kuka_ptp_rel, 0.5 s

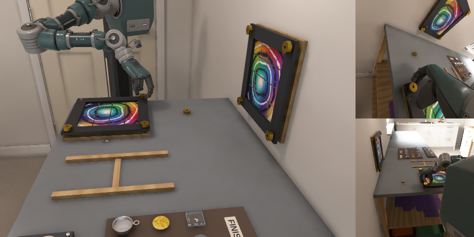R joints 32 71 -45 126 48 -61 40, 467 -219 48, 1 0 -100, 97 25 1, 37, tips 15 22 124, 24 73 125, 6 75 125, -10 40 60, -22 40 54. Torso joints 660. Base. Camera 1305 -776 452, -66 59 -46, 66 75 2

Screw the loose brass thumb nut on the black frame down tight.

PTP_REL {A1 6.34, A2 2.10, A3 -4.31, A4 -9.22, A5 30.06, A6 9.15, A7 -46.22}
SET_middle({middle_x 0.2, middle_y -1.1, middle_z -0.5})
SET_ring({ring_x 0.0, ring_y -0.2, ring_z 1.3})
SET_little({little_x 0.6, little_y -0.8, little_z 1.8})
